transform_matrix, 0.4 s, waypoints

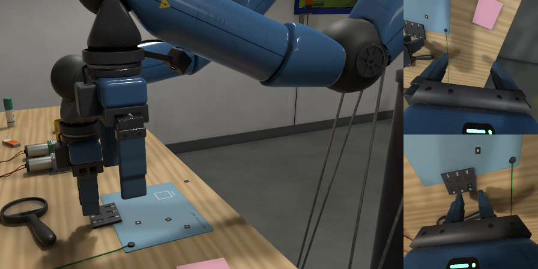R 650 -81 46, 0 0 -100, 3 100 0, 32. L 628 115 182, 0 0 -100, 0 100 0, 94. Camera 725 573 380, -39 -86 -31, -91 41 -1
right matrix: -1.000 0.027 -0.003 0.650 0.027 1.000 0.001 -0.081 0.003 0.000 -1.000 0.046; gripper: 0.032
left matrix: -1.000 0.000 -0.001 0.628 0.000 1.000 0.000 0.115 0.001 0.000 -1.000 0.182; gripper: 0.094

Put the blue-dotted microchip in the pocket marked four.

right matrix: -1.000 0.027 -0.005 0.511 0.027 1.000 0.000 -0.141 0.005 0.000 -1.000 0.053; gripper: 0.028
